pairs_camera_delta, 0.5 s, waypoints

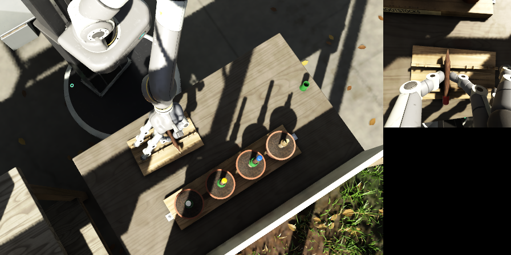R -71 30 1425, 9 53 84, -88 44 -19, 7, tips 0 -17 175, 30 119 162, 0 13 177, -30 119 162. Base. Camera 1443, -1 -19 -98

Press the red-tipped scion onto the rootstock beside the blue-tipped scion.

position x=+16 y=-14 z=-68 rotation rx=-1.7 ry=+17.7 rz=+17.6 grip=-7 thumb thumb_x=+0 thumb_y=+31 thumb_z=-17 index index_x=+0 index_y=-15 index_z=+10 middle middle_x=+0 middle_y=-45 middle_z=-31 ring ring_x=+0 ring_y=-15 ring_z=+10 | base forward=+0 left=+0 turn_left=+0.0
